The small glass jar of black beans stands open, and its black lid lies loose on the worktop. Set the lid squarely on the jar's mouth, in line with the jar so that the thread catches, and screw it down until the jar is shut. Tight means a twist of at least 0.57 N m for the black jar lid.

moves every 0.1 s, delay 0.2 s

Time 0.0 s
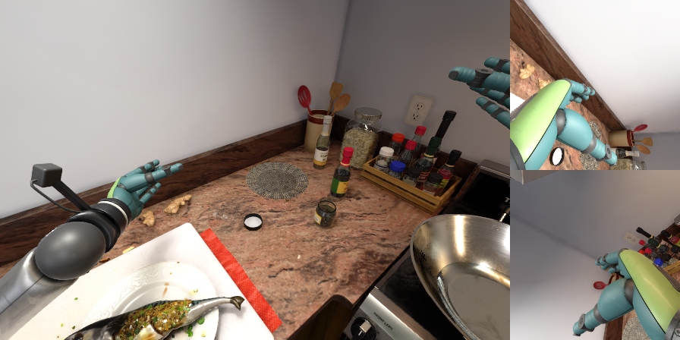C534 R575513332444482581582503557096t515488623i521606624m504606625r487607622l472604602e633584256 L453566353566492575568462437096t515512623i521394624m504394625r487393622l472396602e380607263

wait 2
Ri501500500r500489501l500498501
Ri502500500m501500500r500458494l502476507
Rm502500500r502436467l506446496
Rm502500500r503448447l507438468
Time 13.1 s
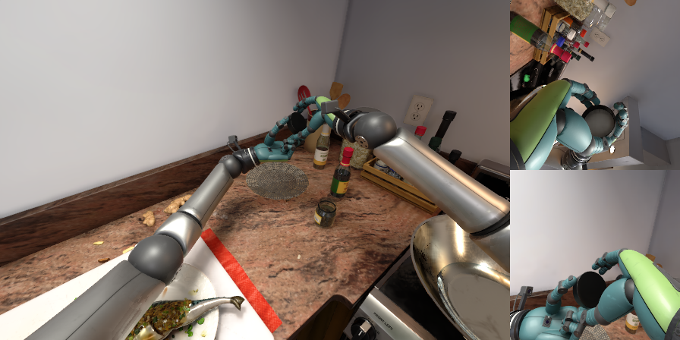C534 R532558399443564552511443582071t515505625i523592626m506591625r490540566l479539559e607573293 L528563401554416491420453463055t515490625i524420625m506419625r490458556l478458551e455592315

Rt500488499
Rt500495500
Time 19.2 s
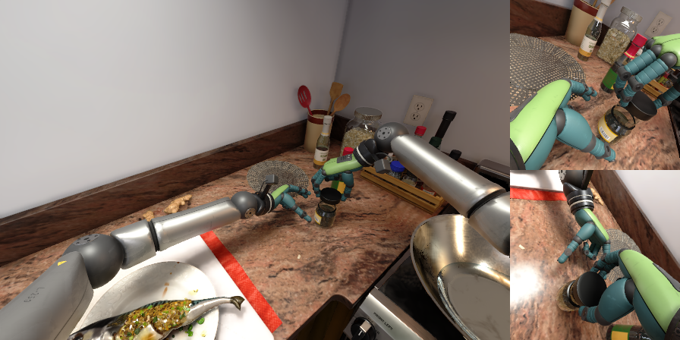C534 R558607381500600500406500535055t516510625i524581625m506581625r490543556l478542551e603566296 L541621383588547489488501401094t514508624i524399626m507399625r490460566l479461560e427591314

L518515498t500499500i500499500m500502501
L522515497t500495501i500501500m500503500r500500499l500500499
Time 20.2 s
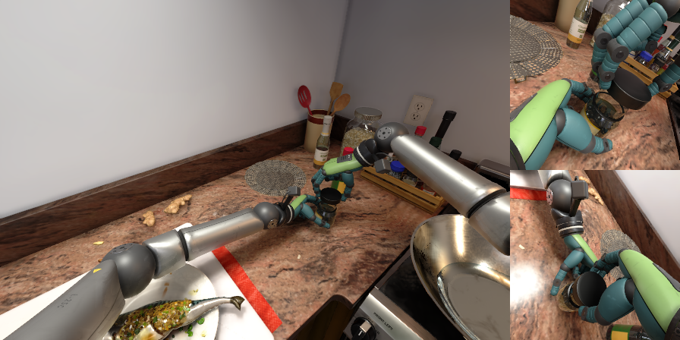C534 R558607381500600500406500535055t516510625i524581625m506581625r490543556l478542551e603566296 L555630381588547488488499401076t515497625i523406626m506407626r490460565l479461558e442596313

hold
Rt500518498m500492499 Lt500497500i500503500m500504500
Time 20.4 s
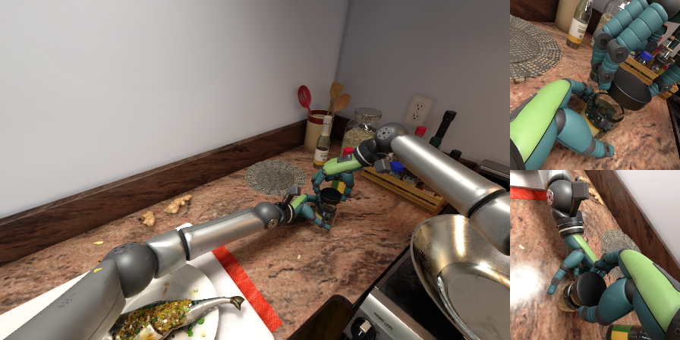C534 R558607381500600500406500535055t516510625i524581625m506581625r490543556l478542551e603566296 L555630381588547489488499401082t515502625i523405626m506405625r490460566l478461559e442596313

L499500500500501500500t500491500i500509500m500509500
Lt500489500i500511500m500512500
L500499500500499500500t500489500i500511500m500512500
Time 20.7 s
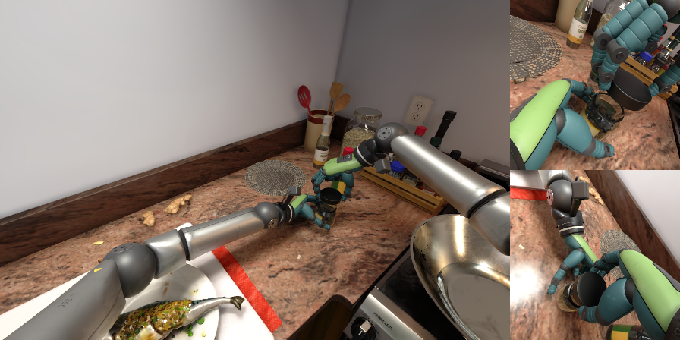C534 R558607381500600500406500535055t516510625i524581625m506581625r490543556l478542551e603566296 L555630381588547488487499401079t515501625i523406626m506407625r490460566l478461559e442596313

Lt500490500i500511500m500512500
Lt500490500i500511500m500499500
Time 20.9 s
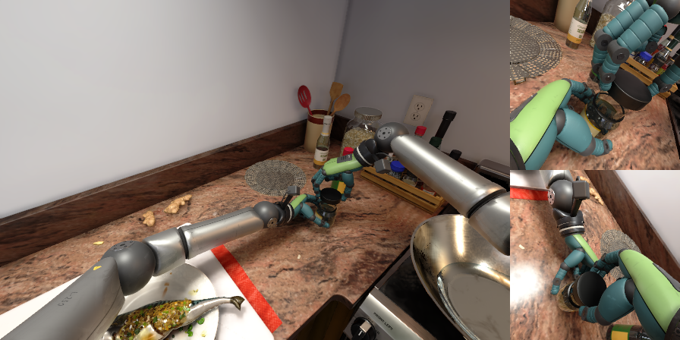C534 R558607381500600500407500535055t516511625i524581625m506581626r490543556l478542551e603566296 L555630381587547488487499401064t515493625i523414626m506414626r490460566l478461559e441595314

Lt500495500i500502500m500503499
Lt501476497i499508499m500511497r500499498l501500498
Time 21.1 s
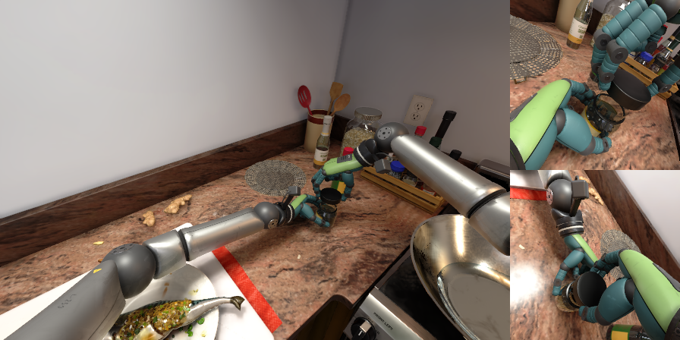C534 R558607381500600500406500535055t516511625i524581625m506581626r490543556l478542551e603566296 L555629381588547489488499401057t515491625i524419626m506419626r490460566l478461559e441597313

Lt503461491i498517497m499520495r500500497
Lt504456488i498521496m499522494l501500497
R500501500 Lt504456487i498524495m499524493r500500497
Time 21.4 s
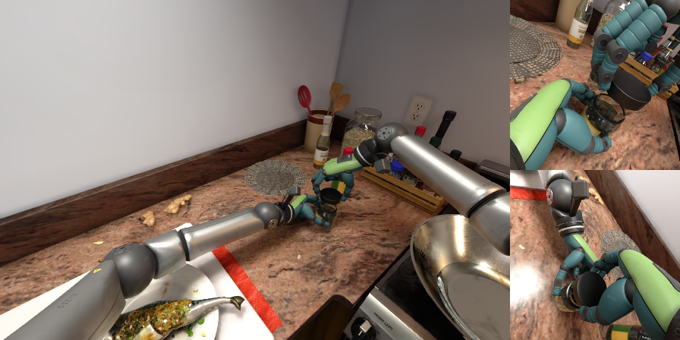C534 R558607381500600500406500535055t516511625i524581625m506581626r490543556l478542551e603566296 L555629381588547489488499401056t515490625i524419626m506418625r490460566l479461559e441597313

R500505500 Lt504456487m500525493r500500497l501500498
R500509500500500499500 Lm500524493r500500497l500500498
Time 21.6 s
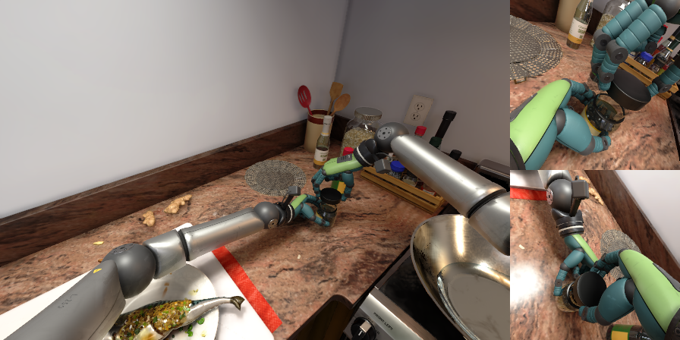C534 R558607381500600500406500535055t516511625i524581625m506581626r490543556l478542551e603566296 L555629381588547489488499401054t515488625i523419626m506419625r490460564l479461557e441597313

R500511500 Lt503456486r500500497l500500498
R500511500
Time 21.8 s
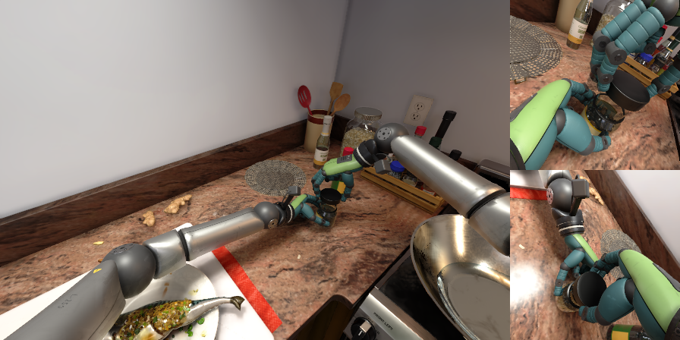C534 R558608381500600500407500535055t516511625i524581625m506581626r490543556l478542551e603567296 L555629381588547489488499401054t515488625i523420626m506419625r490460562l479461556e441597313

R500511500 Lr500499497l500499498
R500510500
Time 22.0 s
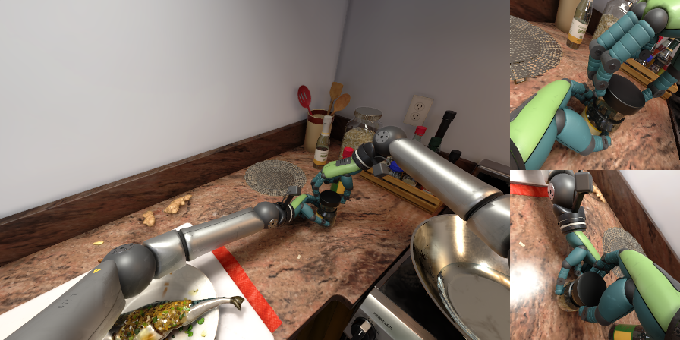C534 R558610381501600500407501535055t516511625i524581625m506581626r490543556l478542551e603568296 L555629381588547489488499401054t515489625i523420626m506419625r490460560l479461555e441597313

R500507500
R500504500 Lr499499498l500499498
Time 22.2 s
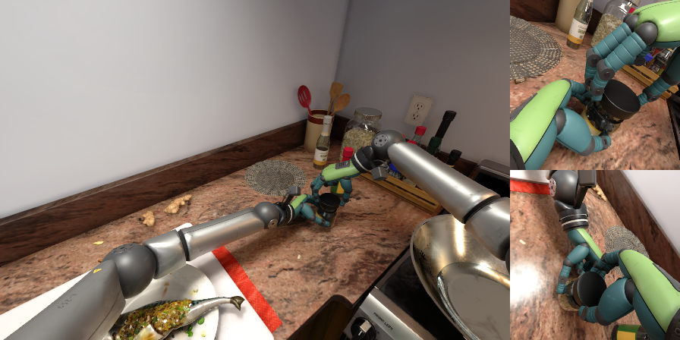C534 R558613381501600500407501536055t516511625i524581625m506581626r490543556l478542551e603569296 L555629381588547489488499401054t515489625i523420626m506419625r490460559l479460554e441597313

R500502500 Lt504452485i498527494m500527492
hold
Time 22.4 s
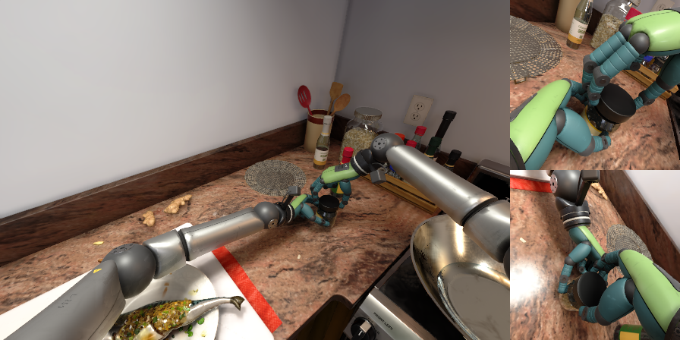C534 R558614381501600500407501535055t516511625i524581625m506581626r490543556l478542551e602570296 L555629381588547489488499401054t515489624i523420626m506419625r490459558l479460553e442597313

Lt504452484r500498499l500499499
L500500500
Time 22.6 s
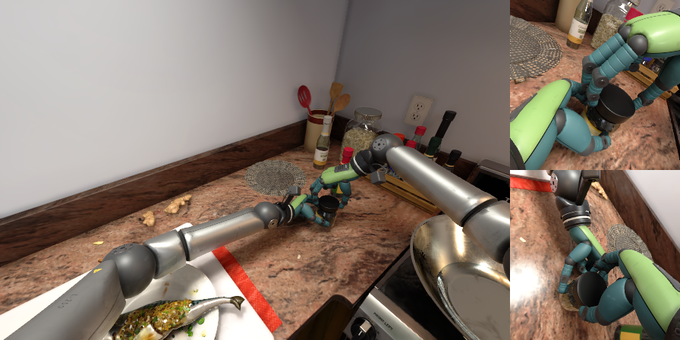C534 R558615381501600500406501535055t516511625i524581625m506581626r490543556l478542551e602570296 L555629381588547489488499401054t515489625i523420626m506419625r490459556l478459551e442597313

hold
hold
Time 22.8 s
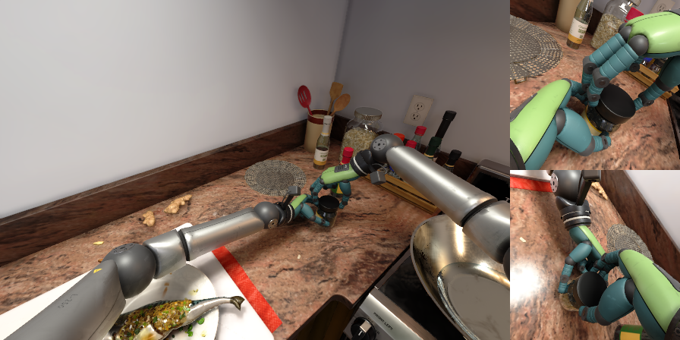C534 R558615381501600500406501535055t516511625i524581625m506581626r490543556l478542551e602570296 L555630381588547489488499401054t515489625i524420626m507420625r490458556l478459551e442597313

R500501500500508500500
R500501500500517500500e516498490
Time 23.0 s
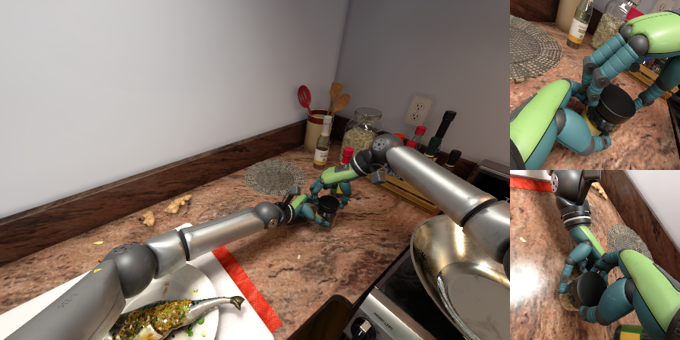C534 R558615381501600500407501535055t516511625i524581625m506581626r490543556l478542551e603570296 L555630381588547489488499401054t515489625i524420626m507420625r490457556l478458551e442597313

R501502500500528500500e522495486
R501502500500537500500
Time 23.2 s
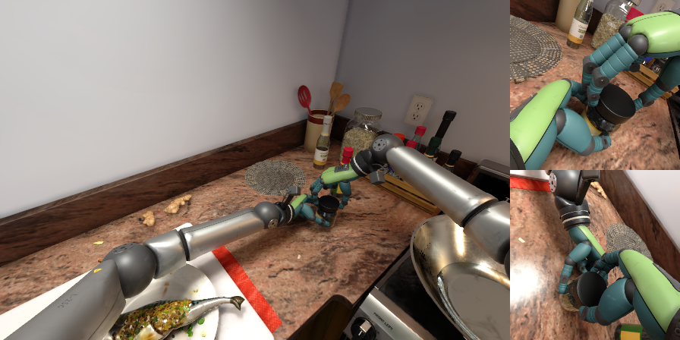C534 R558615381501600500408501540055t516511625i524581625m506581626r490543556l478542551e604570295 L555630381588547489488499401054t515489625i524420626m507420625r490457555l478458550e442597313

R501502500501541500500
R501502500500541499500
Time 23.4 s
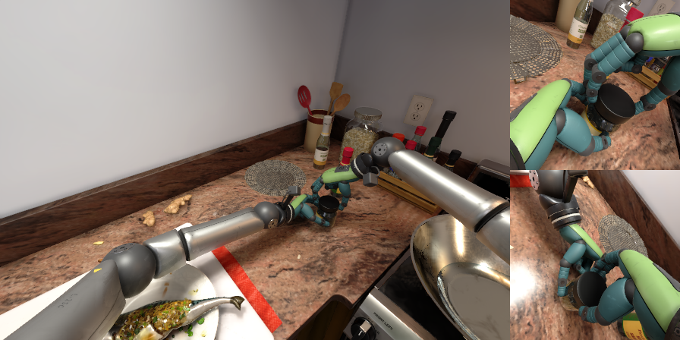C534 R558615381501600499418501557055t516510625i524581625m506581626r490543556l478542551e608569292 L555630381587547489488499401054t515489625i524420626m507420625r490457555l478458550e442597313

R501502500500540499500e504496497
R500502500500541500500
